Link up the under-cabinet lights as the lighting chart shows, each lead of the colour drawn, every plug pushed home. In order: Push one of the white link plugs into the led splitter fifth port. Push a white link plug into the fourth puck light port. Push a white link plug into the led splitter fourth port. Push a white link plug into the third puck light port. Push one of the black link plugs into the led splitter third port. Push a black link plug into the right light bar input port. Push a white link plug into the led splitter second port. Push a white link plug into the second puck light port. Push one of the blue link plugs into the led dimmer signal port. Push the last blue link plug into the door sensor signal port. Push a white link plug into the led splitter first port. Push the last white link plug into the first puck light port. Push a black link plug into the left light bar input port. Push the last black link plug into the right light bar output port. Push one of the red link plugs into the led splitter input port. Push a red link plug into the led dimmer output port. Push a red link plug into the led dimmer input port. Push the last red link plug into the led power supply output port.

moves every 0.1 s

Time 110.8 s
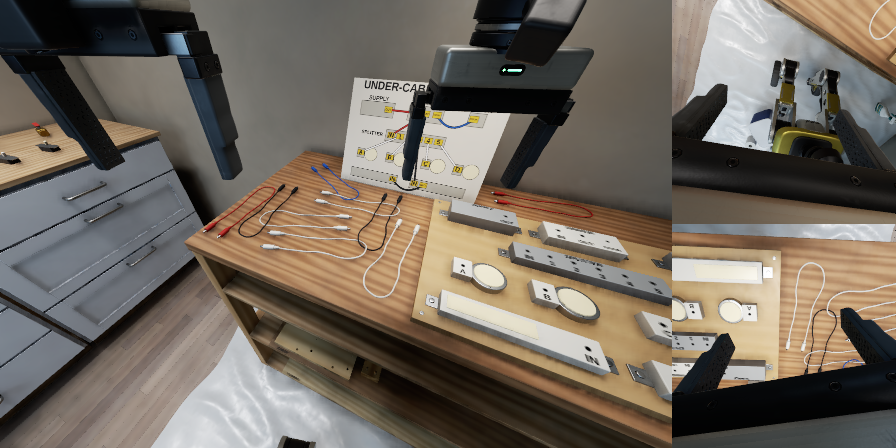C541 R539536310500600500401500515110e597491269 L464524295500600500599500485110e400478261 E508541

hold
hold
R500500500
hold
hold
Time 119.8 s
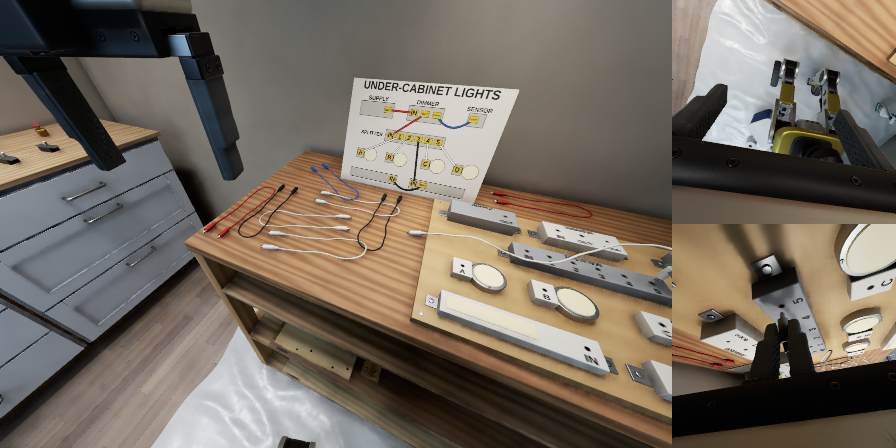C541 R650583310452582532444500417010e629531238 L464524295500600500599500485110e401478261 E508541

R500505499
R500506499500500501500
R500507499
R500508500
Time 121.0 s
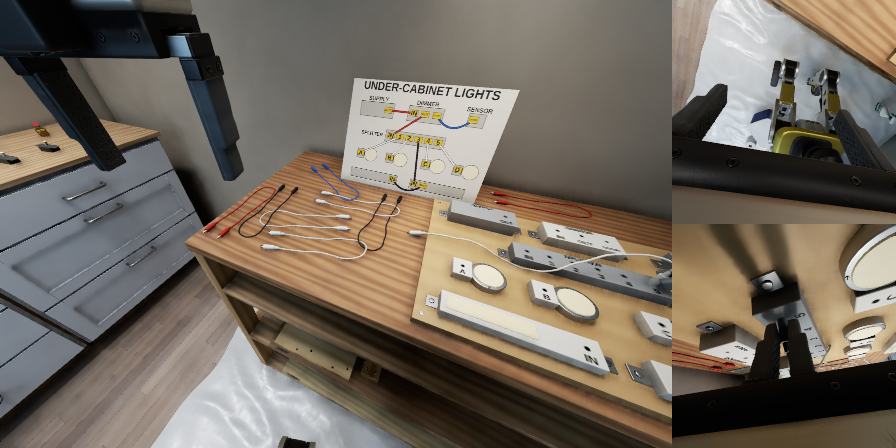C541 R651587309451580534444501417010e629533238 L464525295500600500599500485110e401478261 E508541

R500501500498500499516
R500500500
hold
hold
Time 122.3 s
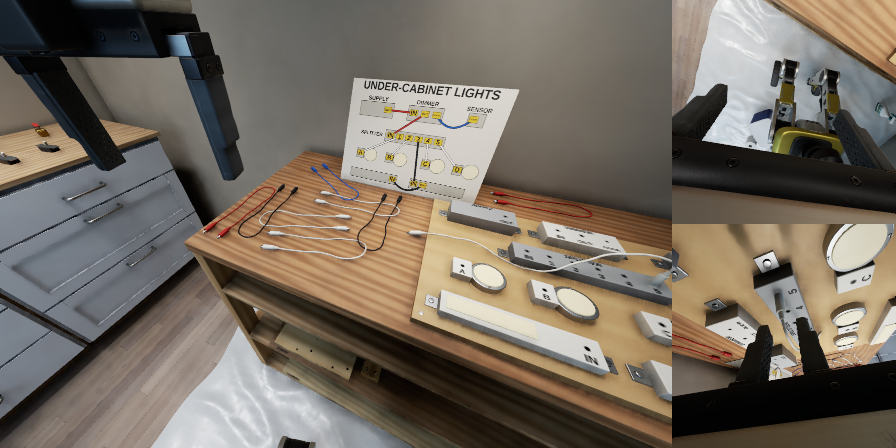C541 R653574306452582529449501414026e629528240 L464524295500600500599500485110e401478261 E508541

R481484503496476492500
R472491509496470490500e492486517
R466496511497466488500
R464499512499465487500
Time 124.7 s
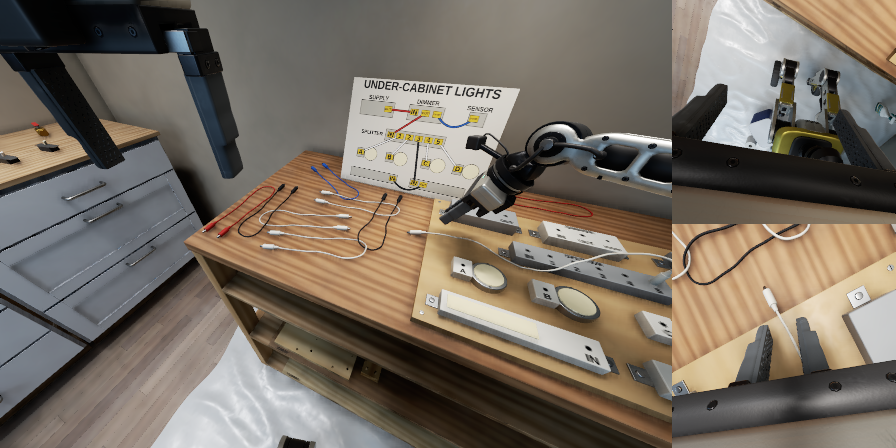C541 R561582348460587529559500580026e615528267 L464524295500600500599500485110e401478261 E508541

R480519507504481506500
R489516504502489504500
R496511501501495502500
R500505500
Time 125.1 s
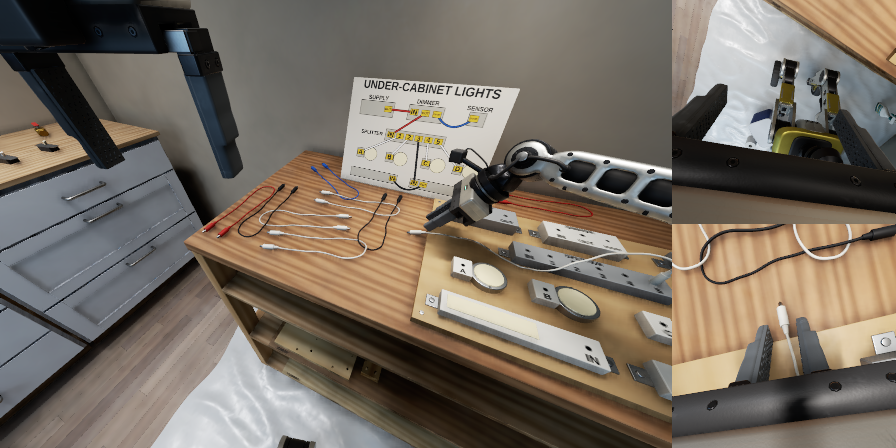C541 R556588350450583524543500590026e612534271 L464524295500600500599500485110e401478261 E508541

R500502500
hold
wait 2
R496504501500499501500
R492508503501498501500
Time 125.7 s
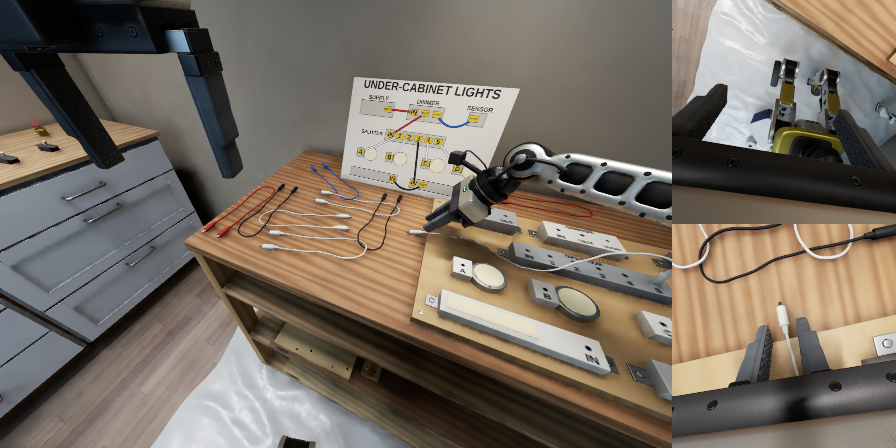C541 R555589350449583524542500591026e612535272 L464524295500600500599500485110e401478261 E508541

R489512504501497502500
R489514504501497502500
R493513502
R498509501500499500500
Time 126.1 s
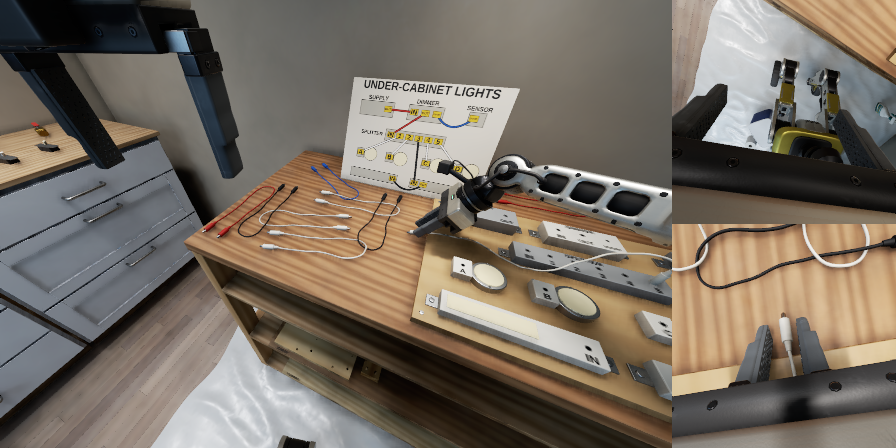C541 R551595351447582523539500592026e609538274 L464524295500600500599500485110e401478261 E508541

R501505500
hold
hold
R500500500500500500474
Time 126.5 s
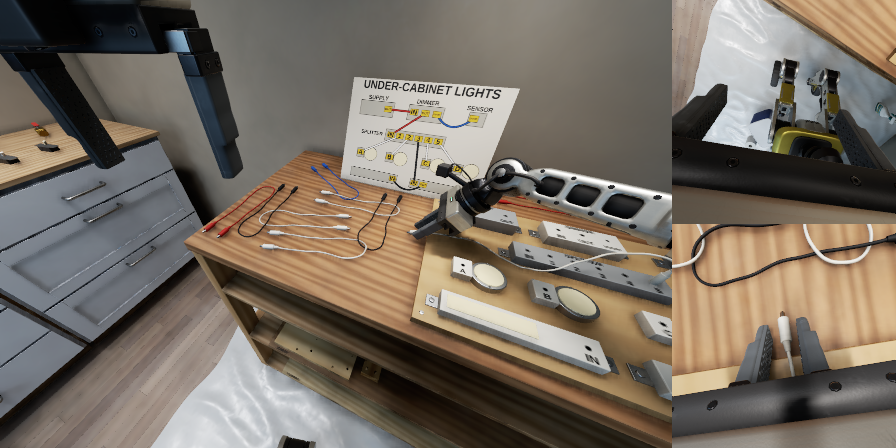C541 R551596352447582522539500592026e609539274 L464524295500600500599500485110e401478261 E508541

hold
hold
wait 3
R501495499
R504490497500500499500
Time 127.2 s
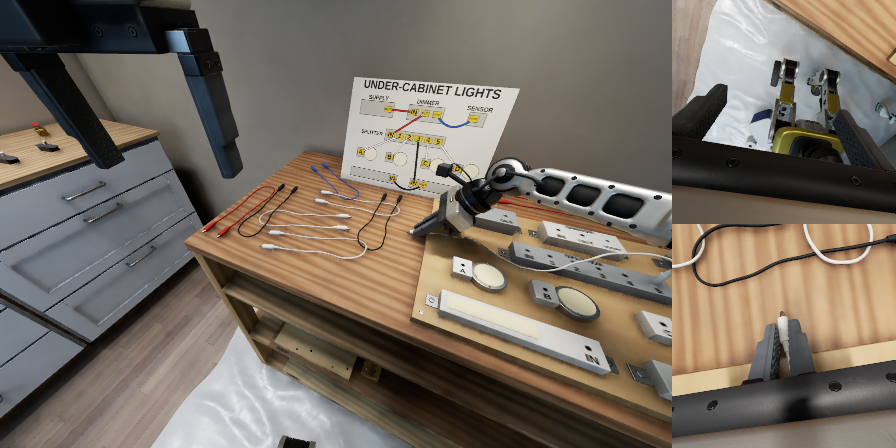C541 R551595351447582522539500592011e609539274 L464524295500600500599500485110e401478261 E508541

R513483493499499497500
R522479486497498494500
R534477478496497490500
R544479470495496486500
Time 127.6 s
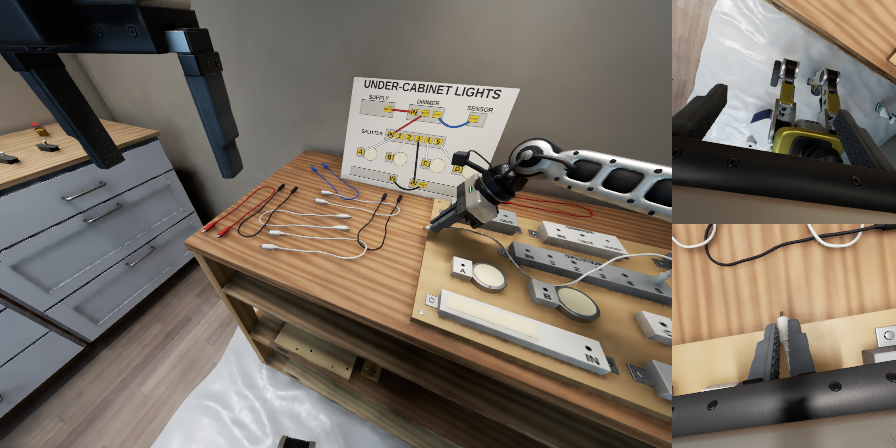C541 R560587346454587519536499593011e614533269 L464524295500600500599500485110e401478261 E508541

R551483466494495484500e517477476
R554487463493495483500e516481475
R555489462493495483500e515486474
R556491462494495483500
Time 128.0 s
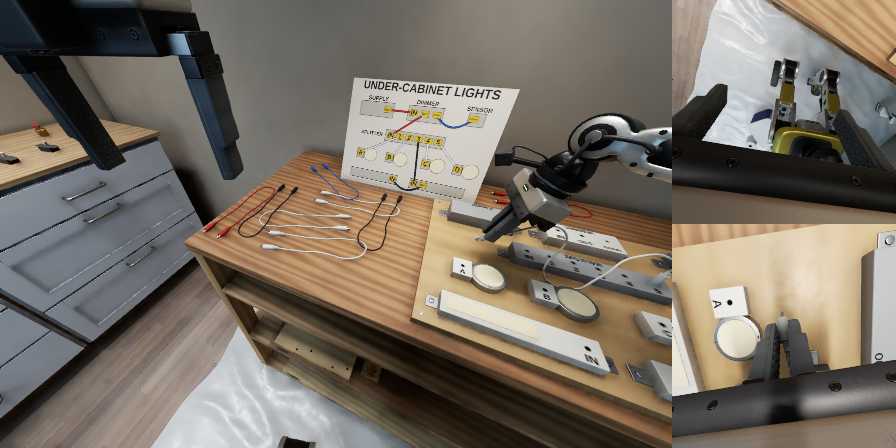C541 R583581330475596508530499595011e621525258 L464524295500600500599500485110e401478261 E508541

R556491463495495483500
R557492462495495482500
R557492462495495482500
R557492462495495482500
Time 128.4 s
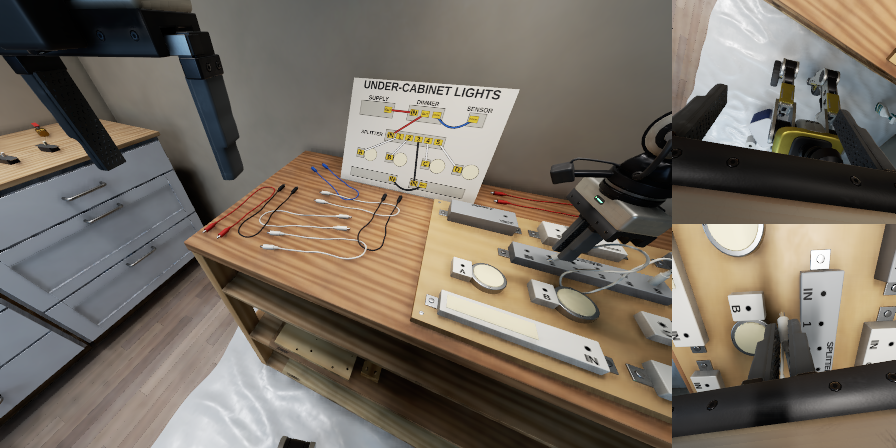C541 R607577314500600501523499597011e627524244 L464524295500600500599500485110e401478261 E508541

R557493463495495482500
R557494463495496482500
R557494463496496482500
R557495463497495482500
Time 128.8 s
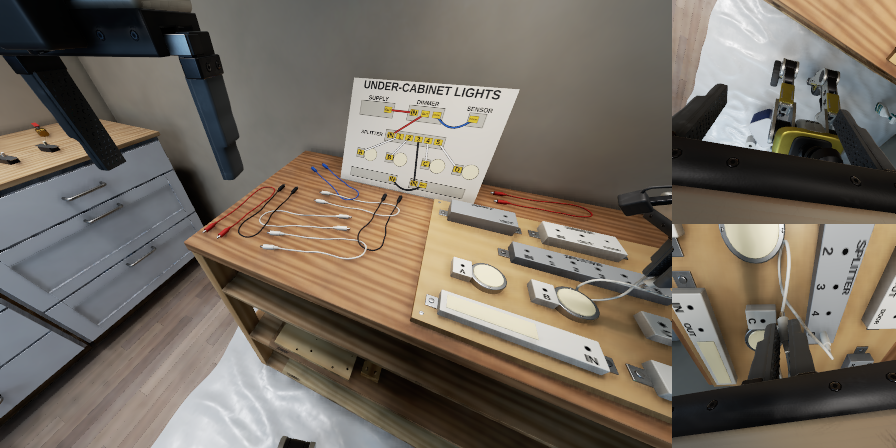C541 R631574299525597496516500599011e630527230 L464524295500600500599500485110e401478261 E508541

R557497463497495482500
R556500464497495482500
R551506467498496483500
R543511472498496486500
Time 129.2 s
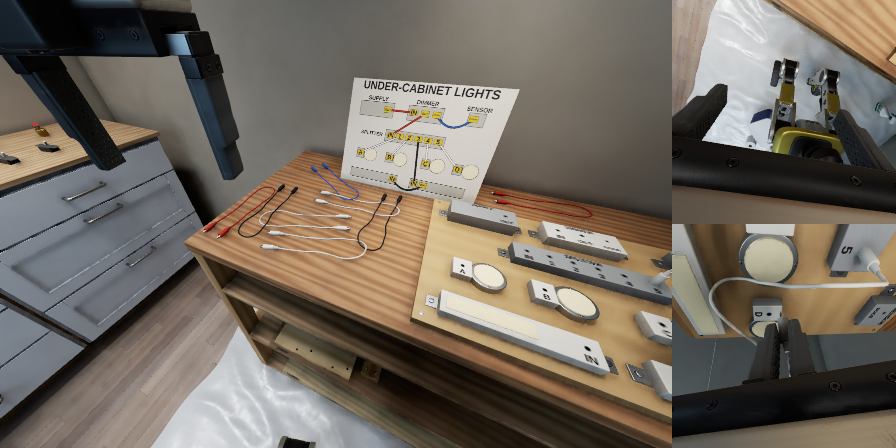C541 R654574284549587496509500600011e631532214 L464524295500600500599500485110e401478261 E508541

R530516480499497490500
R518519488500498493500e497507487
R508516495e498505494
R503511499e499502499
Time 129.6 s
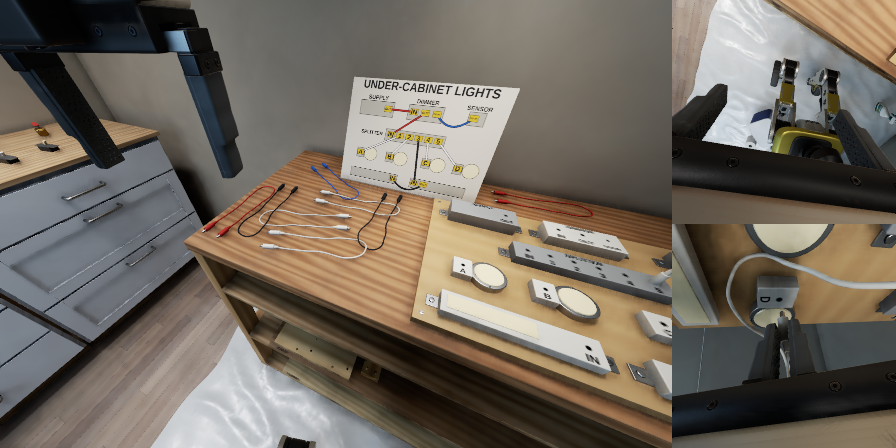C541 R663581278558581497506500600011e629534207 L464524295500600500599500485110e401478261 E508541

R500506500500500500500e500500501
Re500501501
hold
hold
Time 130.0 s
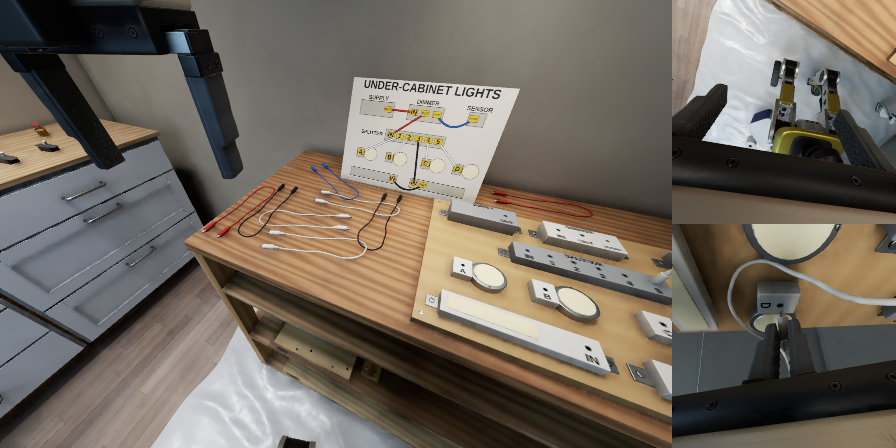C541 R663583278558581497506500600011e629535207 L464524295500600500599500485110e401478261 E508541

hold
R500501500
R500502500500500499500
R500503500
R500504500500500499500
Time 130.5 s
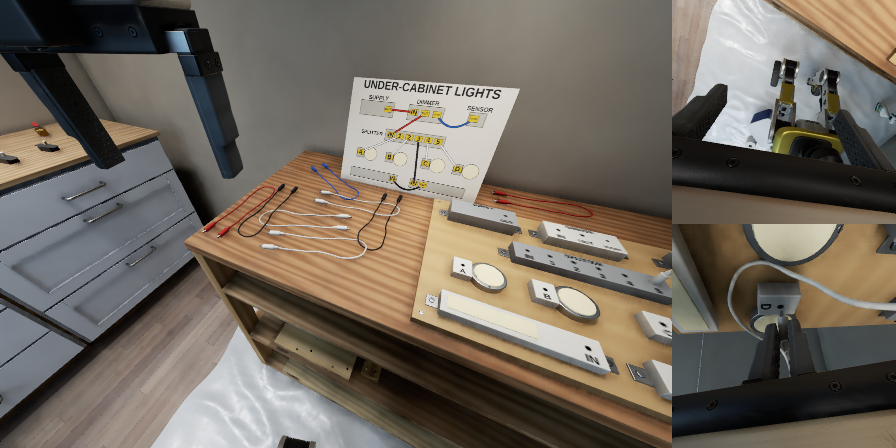C541 R663583278559581497506500600011e629535207 L464524295500600500599500485110e401478261 E508541

R500506500
R499507500
R499509499
R499511500
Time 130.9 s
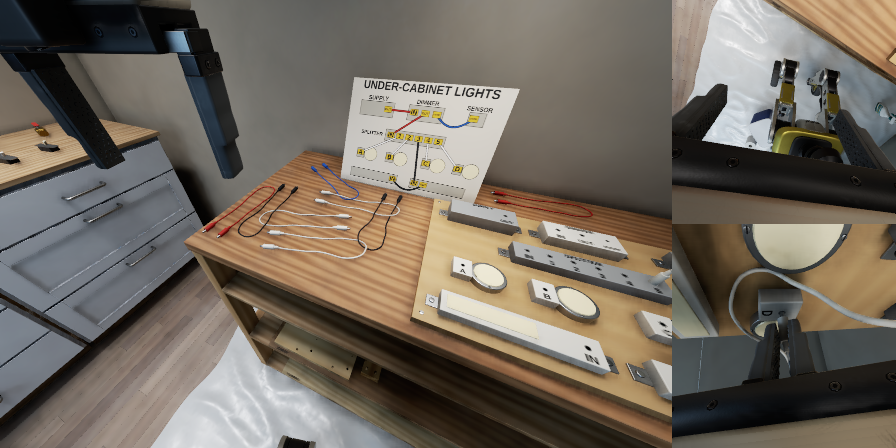C541 R663586277560580497506500600011e630535208 L464524295500600500599500485110e401478261 E508541

R499511499
R499511499
R500511499
hold
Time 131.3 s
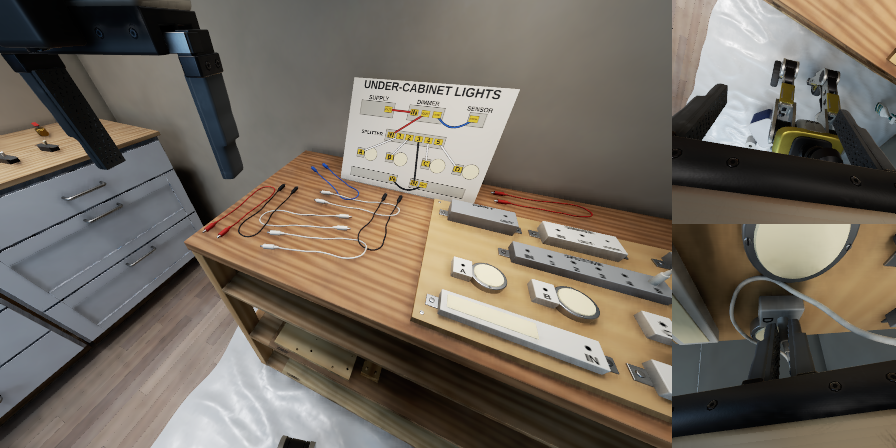C541 R663587278561579497506499600011e630535208 L464524295500600500599500485110e401478261 E508541

hold
R500503500
R500500500499500502515
hold
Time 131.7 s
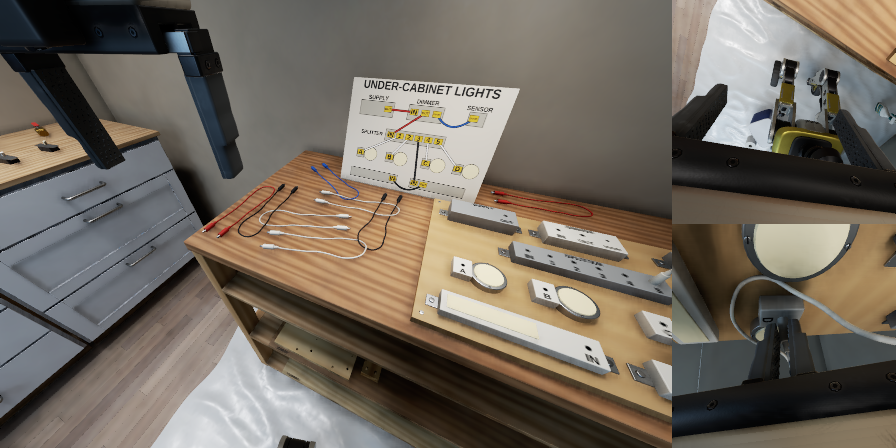C541 R663587277560580496506500600024e629535208 L464524295500600500599500485110e401478261 E508541

hold
hold
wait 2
R498495500
R495490501
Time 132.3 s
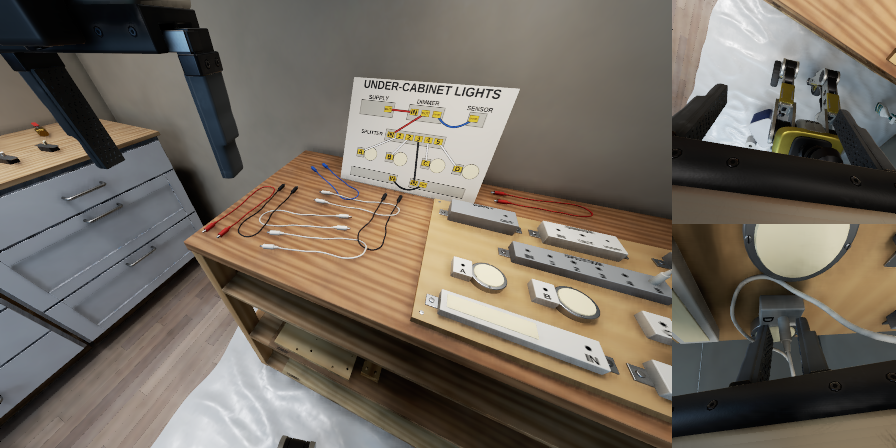C541 R663587277560580496506500600026e630535208 L464524295500600500599500485110e401478261 E508541

R492483501
R489477502
R486473506500500502500
R483473512501500504500
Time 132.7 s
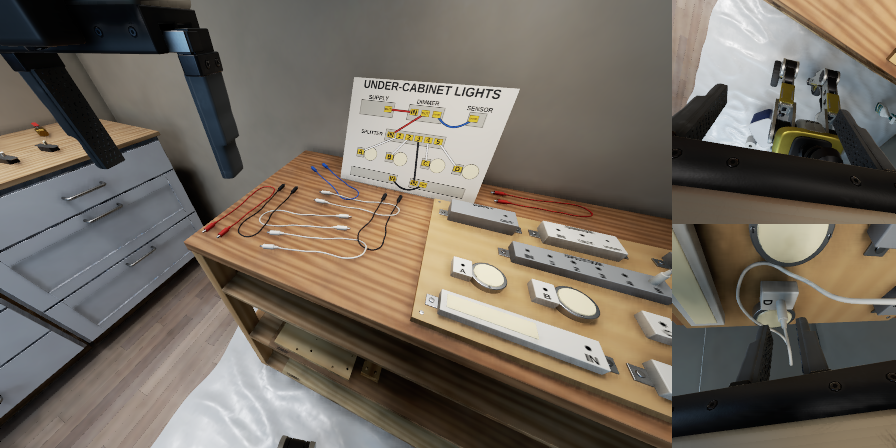C541 R658577279559581496506500600026e630534209 L464524295500600500599500485110e401478261 E508541

R478478522501501507500
R473484531501501511500
R463491536501501514500
R454497537501500515500e498481538
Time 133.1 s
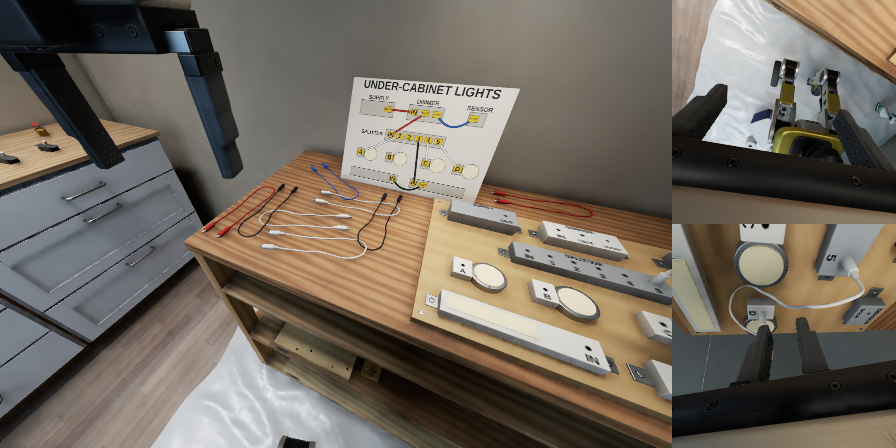C541 R646570290546589497507499600026e631530221 L464524295500600500599500485110e401478261 E508541

R446501534501500515500e497482537
R442501530501501515500
R438505526501501515500
R438505525502500515500
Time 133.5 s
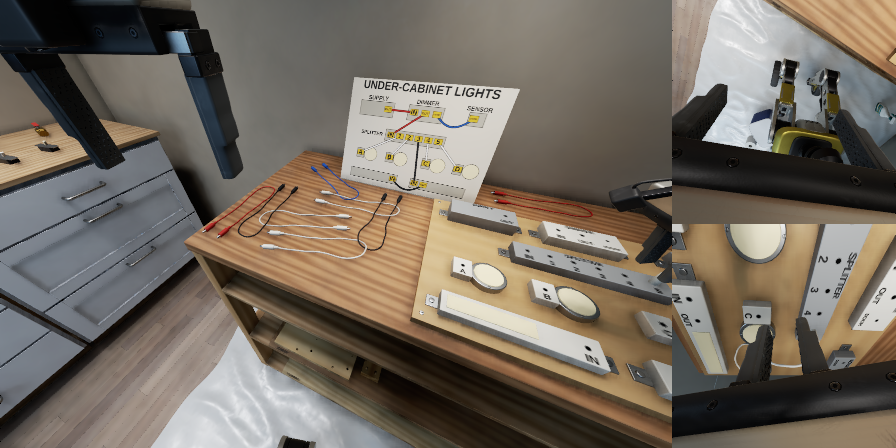C541 R622571304526597498508500600026e629523236 L464524295500600500599500485110e401478261 E508541

R437505524501500515500
R437505523501501515500
R436505523502501515500
R436505522502500515500e488496528
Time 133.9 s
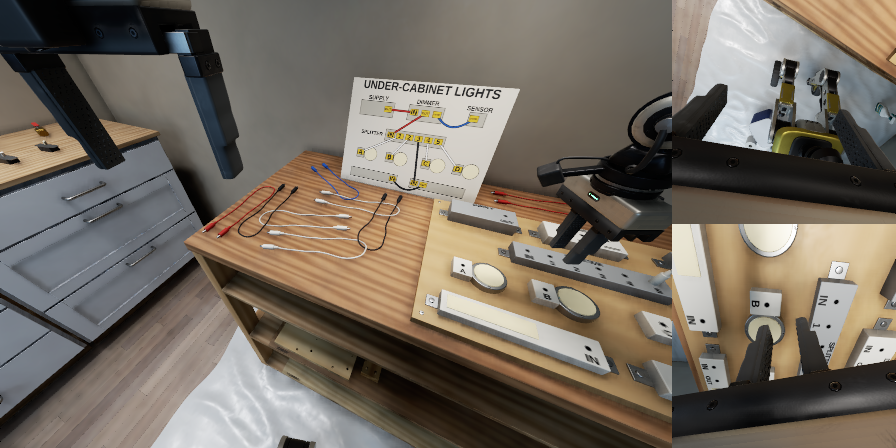C541 R595573314504600500509500600026e625522249 L464524295500600500599500485110e401478261 E508541

R436505521502500515500
R437505521502501515500
R436506520502501515500
R436506520502500515500
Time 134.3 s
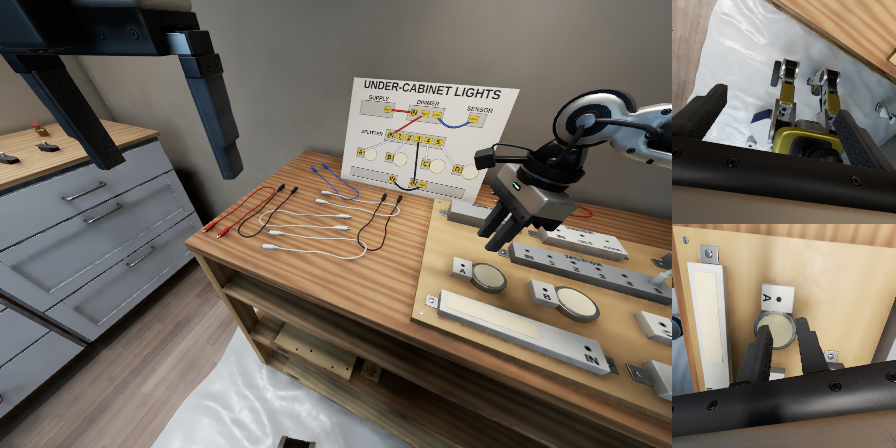C541 R567575322483599502510500600026e618522262 L464524295500600500599500485110e401478261 E508541

R435505519502500515500e480506528
R436505518502501515500e479505526
R436506518502501515500
R436506517502501515500
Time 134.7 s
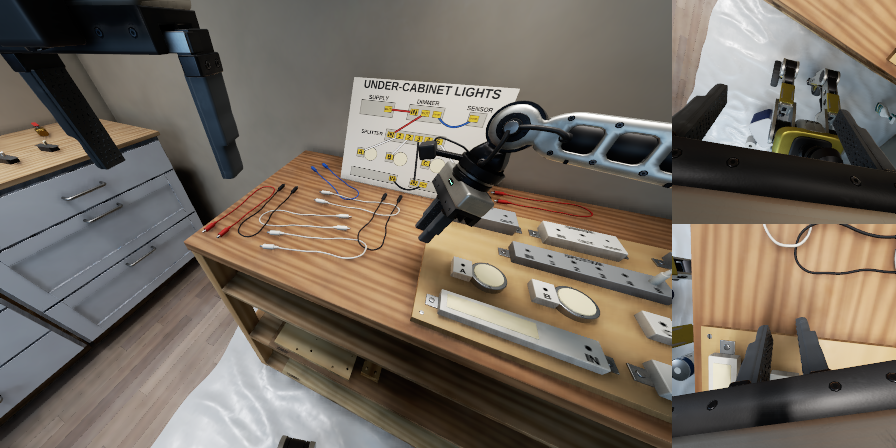C541 R540577330463593503510501599026e609525274 L464524295500600500599500485110e401478261 E508541

R435505516502501515500
R435506515503501515500
R435507514503500515500
R435506513503500515500
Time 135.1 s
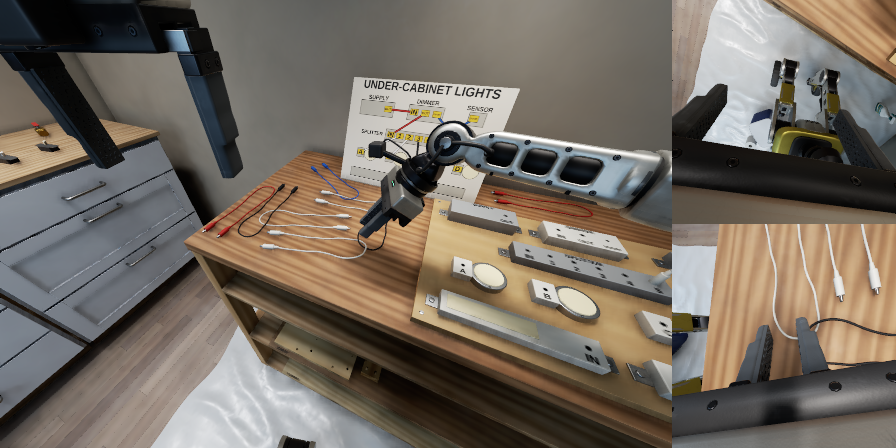C541 R512579336444582505511501599026e596532285 L464524295500600500599500485110e401478261 E508541

R435507511503501515500
R436508509503501515500e467520514
R439510506502501514500
R443511503502501513500
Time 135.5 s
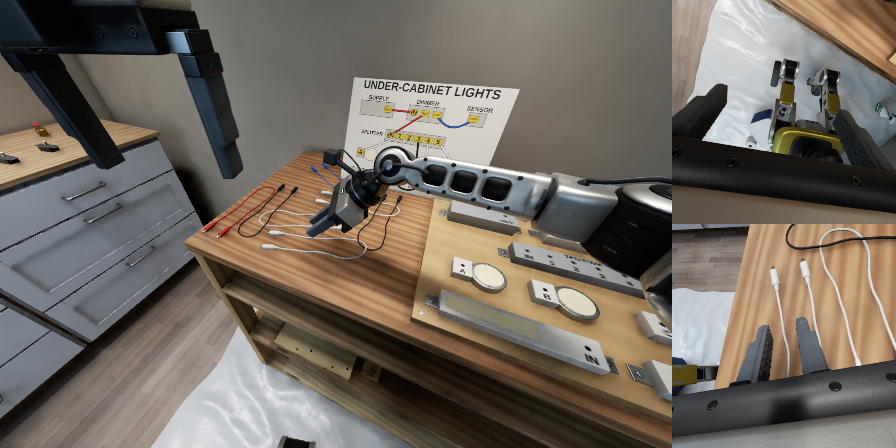C541 R484583339428569507511501599026e581541291 L464524295500600500599500485110e401478261 E508541

R454513501503501511500
R468515501503501508500
R483514501
R494510500501500502500
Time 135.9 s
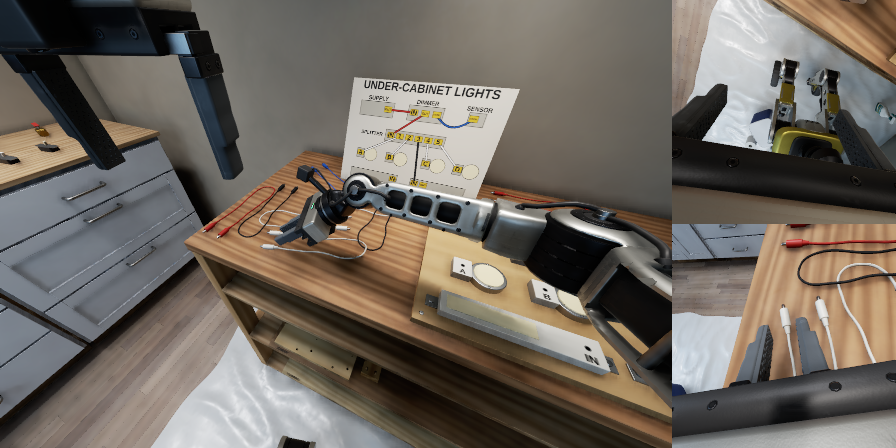C541 R469589339420559510512500599026e572549293 L464524295500600500599500485110e401478261 E508541

R499505500
hold
hold
hold
R497503501
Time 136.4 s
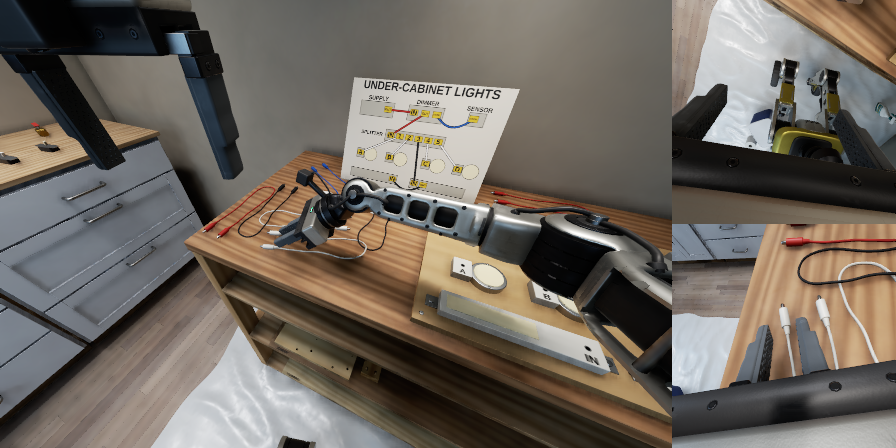C541 R469590339420559510512500599026e571551292 L464524295500600500599500485110e401478261 E508541

R492505501
R486507501500499501500
R484509502
R486512502500499501500
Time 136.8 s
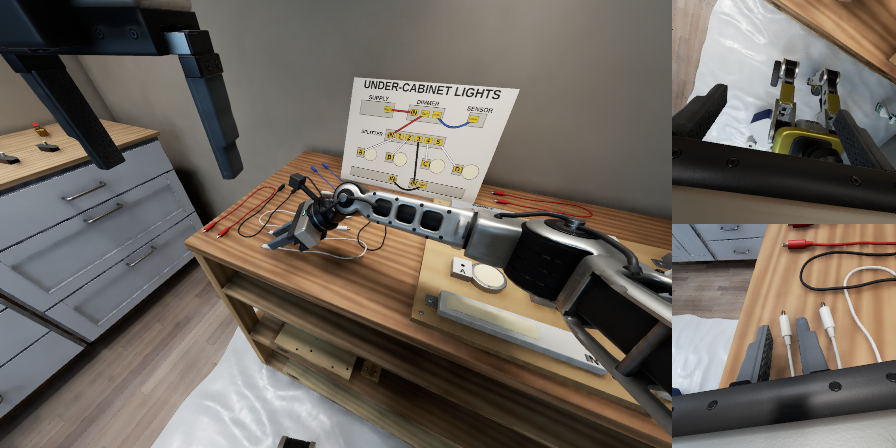C541 R464593340419558509511500599026e566553293 L464524295500600500599500485110e401478261 E508541

R490512501
R496510500
R499507500
hold
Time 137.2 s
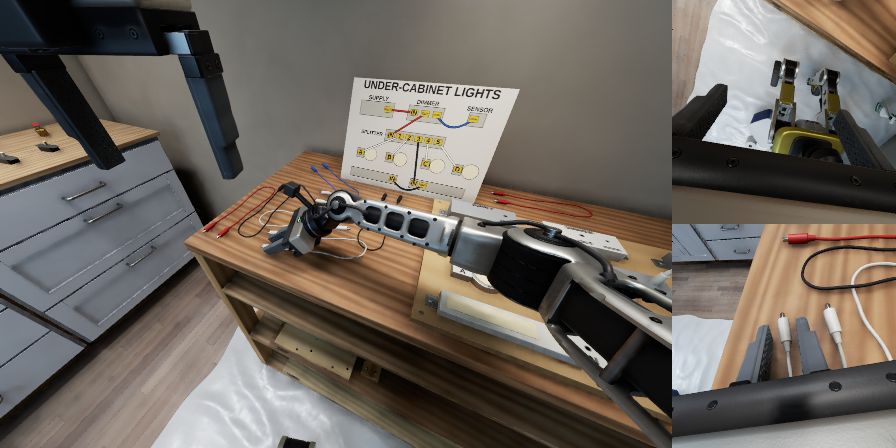C541 R461597340419558508510500599026e563556292 L464524295500600500599500485110e401478261 E508541

hold
R500500500500500500474
hold
hold
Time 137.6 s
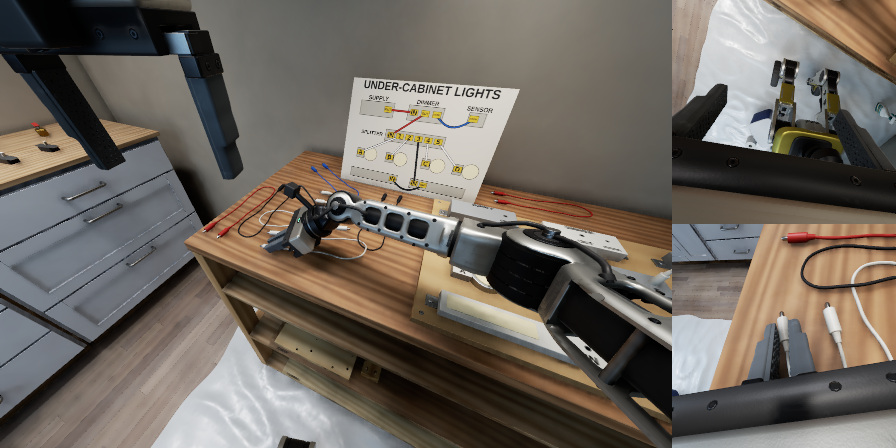C541 R461597340419558508510500599010e563556292 L464524295500600500599500485110e401478261 E508541

hold
hold
hold
hold
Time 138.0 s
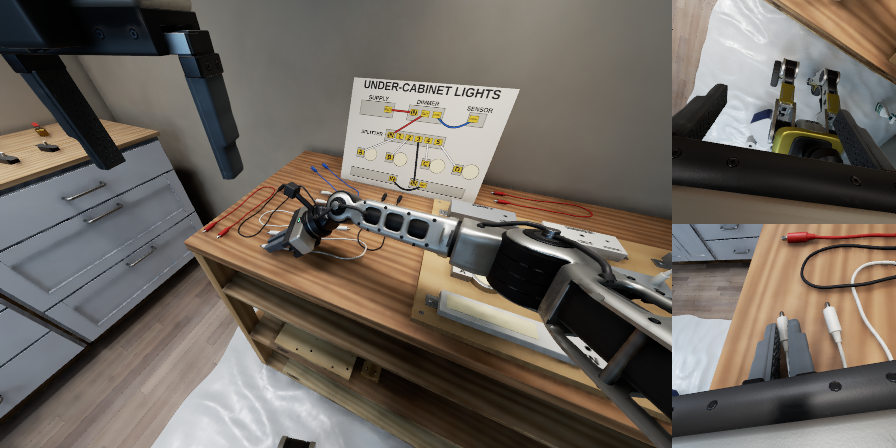C541 R461597340419558508510500599010e563556292 L464524295500600500599500485110e401478261 E508541

hold
hold
hold
hold
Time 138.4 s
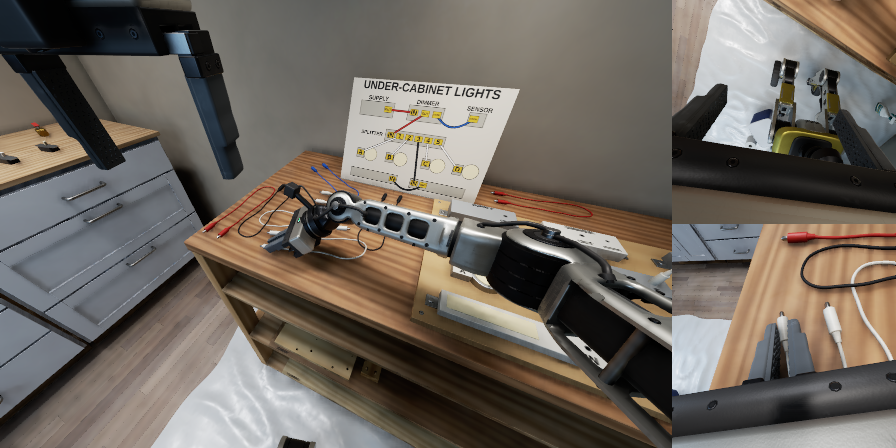C541 R461597340419558508510500599010e563556292 L464524295500600500599500485110e401478261 E508541

R500499500
R500495500
R501489501500502500500
R505477504500506501500
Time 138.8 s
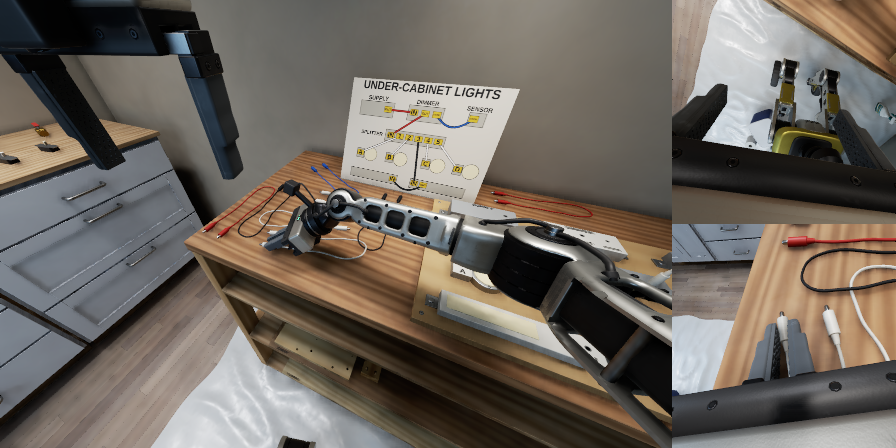C541 R461595340419558509511500599010e563554292 L464524295500600500599500485110e401478261 E508541

R508466508500511502500
R512455512501517503500
R515448514501520504500
R517444516503520507500
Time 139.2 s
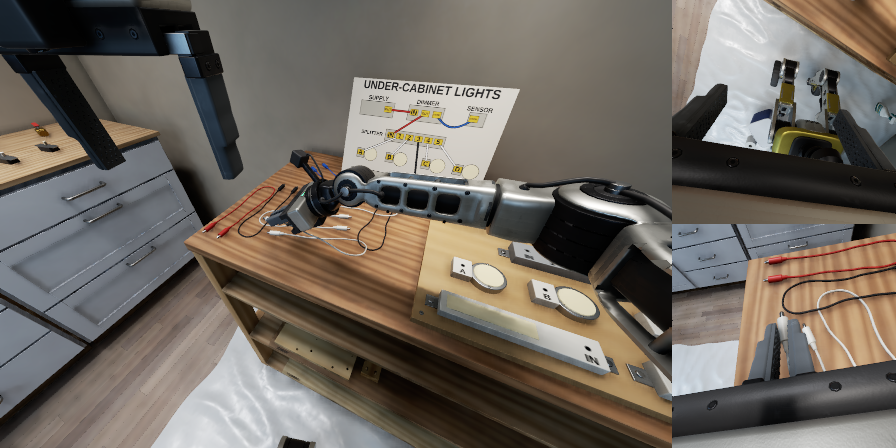C541 R466577345421554528534500594010e572538294 L464524295500600500599500485110e401478261 E508541

R516442517504518510500e519461496
R516439518505515513500e520484494
R516436519507513515500e519498494
R517435519509509515500e517500494
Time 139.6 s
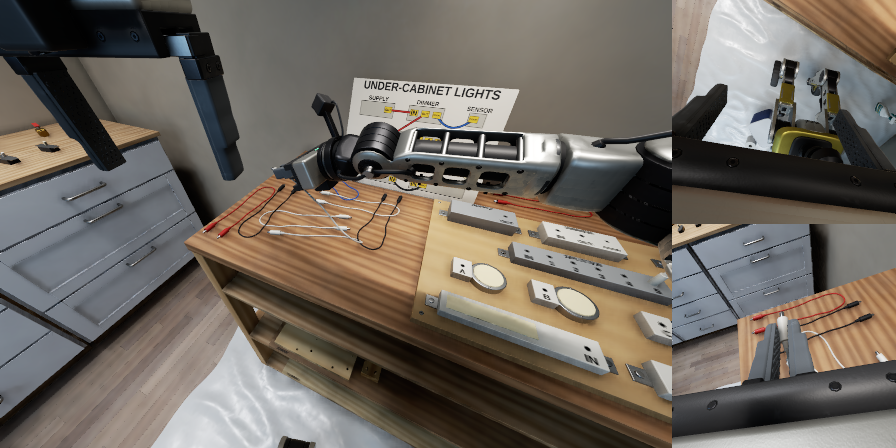C541 R473551352422537550554500584010e580528292 L464524295500600500599500485110e401478261 E508541

R516434518510505515500e515497494
R516433516509503514500e511490495
R515433515508501512500e507479495
R514434513508500510500e504470494
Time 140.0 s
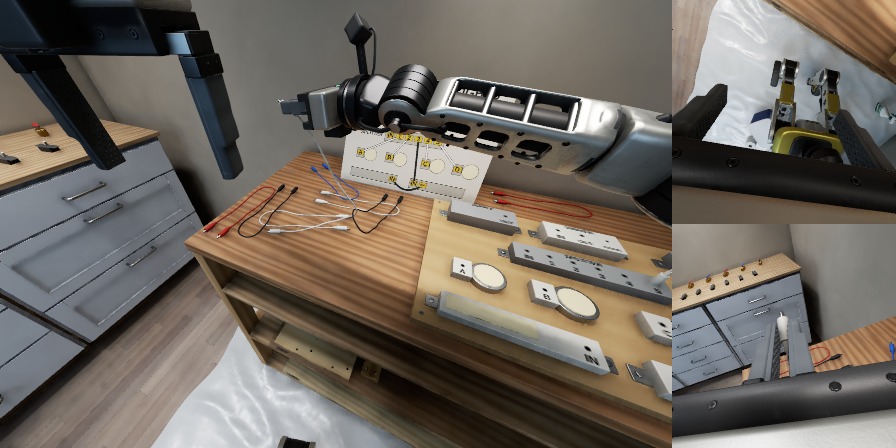C541 R480523359419514558558501581010e585523290 L464524295500600500599500485110e401478261 E508541

R513434511507500509500
R511433509506500509500e497481497
R510432508506500508500e494495501
R507433506505499508500e488500505
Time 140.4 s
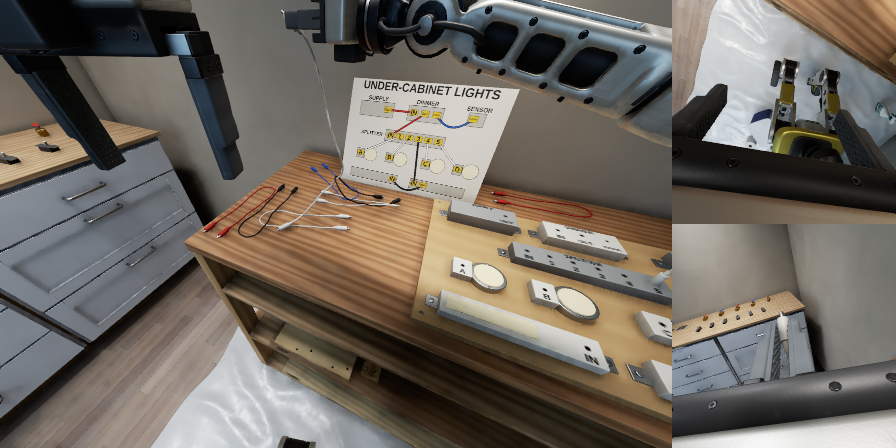C541 R485494363419498558558500581010e584514288 L464524295500600500599500485110e401478261 E508541

R504432503505498507500e482497506
R502437500504496505500
R500443499503495504500
R499455499502495503500
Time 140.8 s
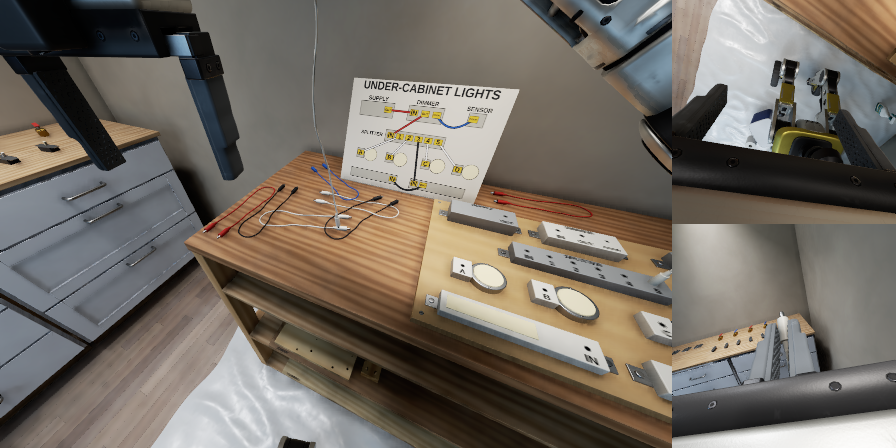C541 R486467364416488553553500585010e575512291 L464524295500600500599500485110e401478261 E508541

R498469499501496502500
R499484499
R500493500
hold
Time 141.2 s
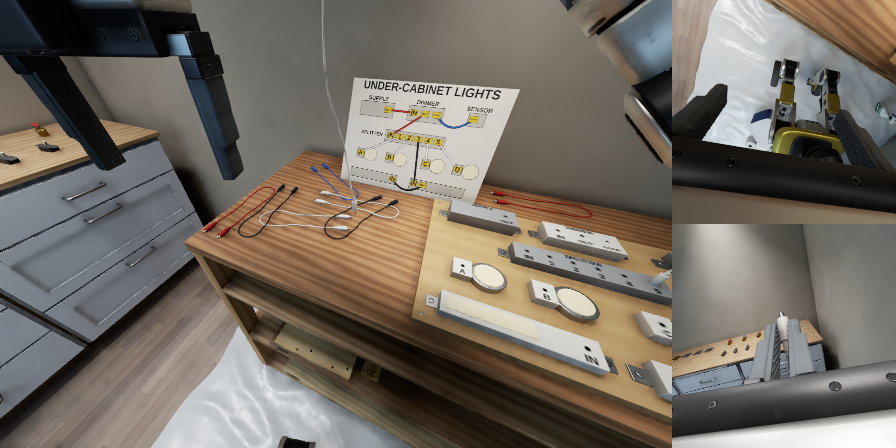C541 R486458363414486550550501586010e570509291 L464524295500600500599500485110e401478261 E508541

hold
hold
R500501500
hold
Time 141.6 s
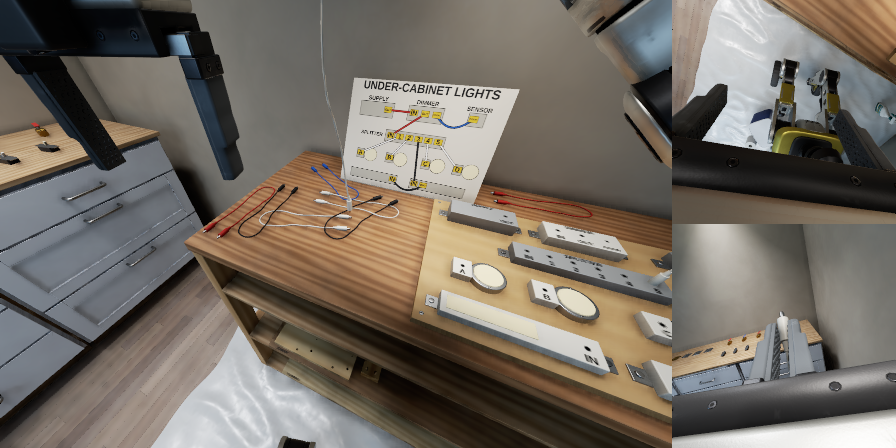C541 R485458363414486550550501586010e569509291 L464524295500600500599500485110e401478261 E508541

hold
hold
hold
hold
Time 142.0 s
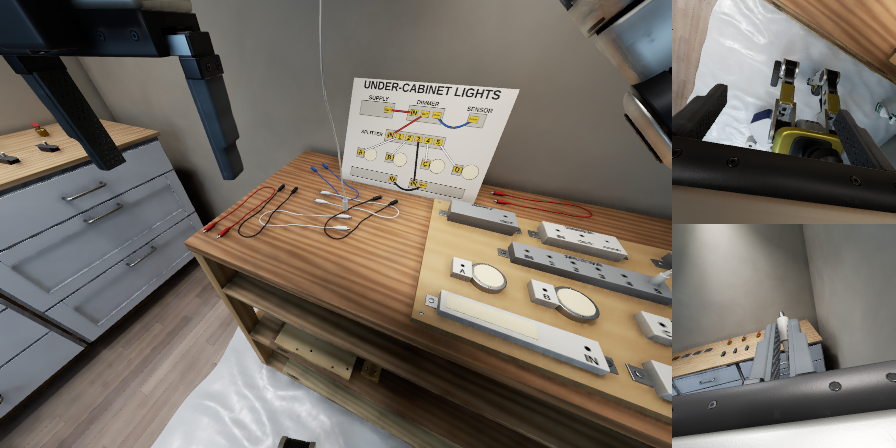C541 R485458363414486550550501586010e570509291 L464524295500600500599500485110e401478261 E508541

hold
hold
hold
hold
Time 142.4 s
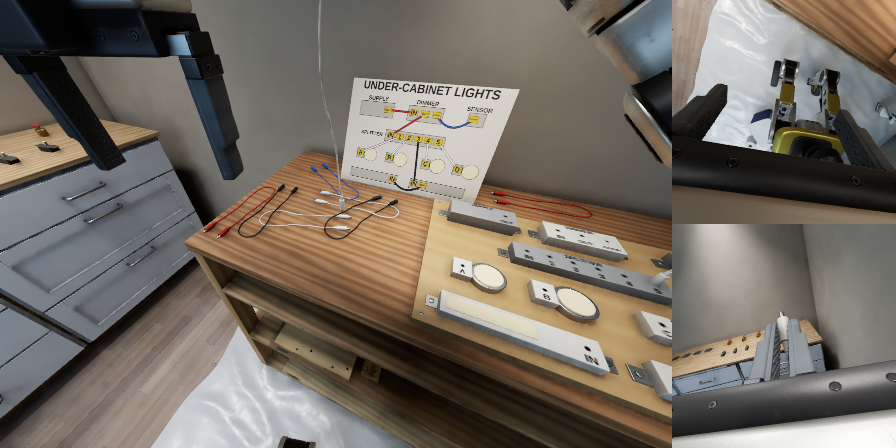C541 R485458363414486550550501586010e570509291 L464524295500600500599500485110e401478261 E508541

hold
hold
hold
hold
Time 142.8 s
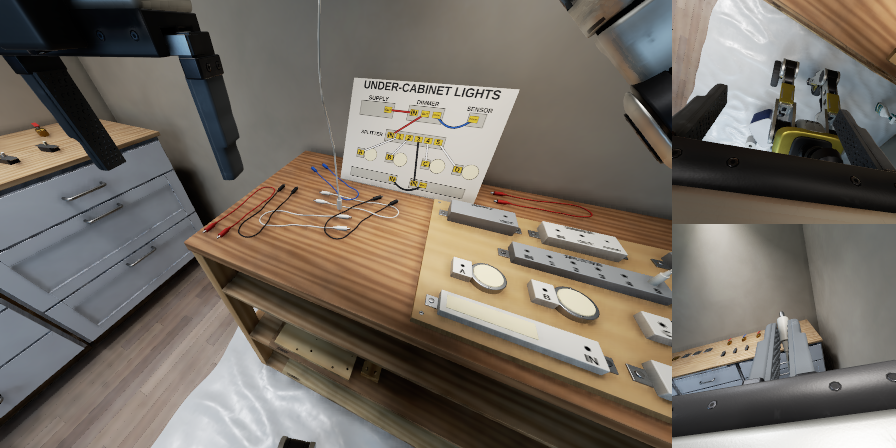C541 R485458363414486550550501586010e570509291 L464524295500600500599500485110e401478261 E508541

hold
hold
hold
hold
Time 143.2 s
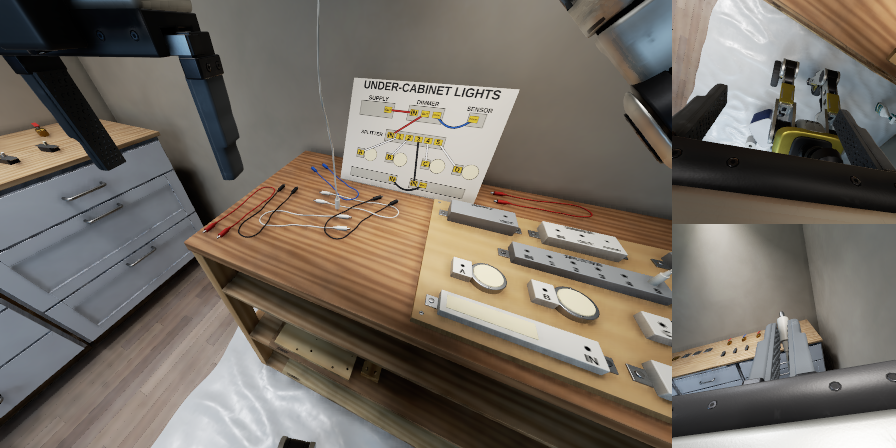C541 R485458363414486550550501586010e570509291 L464524295500600500599500485110e401478261 E508541

hold
hold
hold
hold
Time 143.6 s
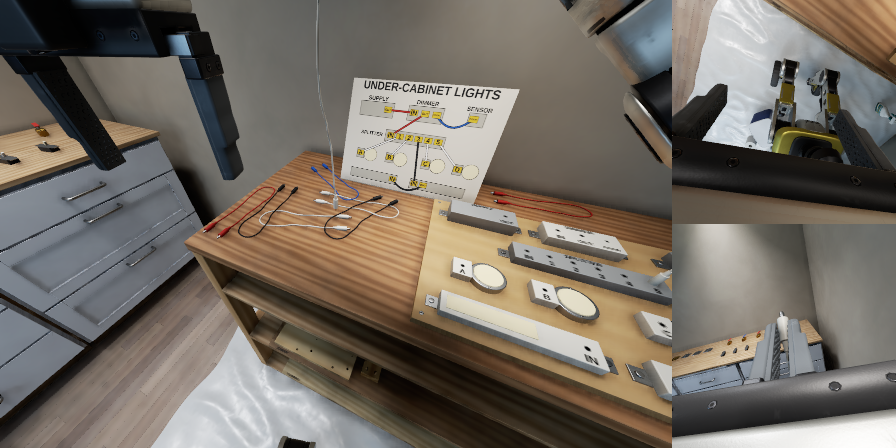C541 R485458363414486550550501586010e570509291 L464524295500600500599500485110e401478261 E508541

hold
hold
hold
hold
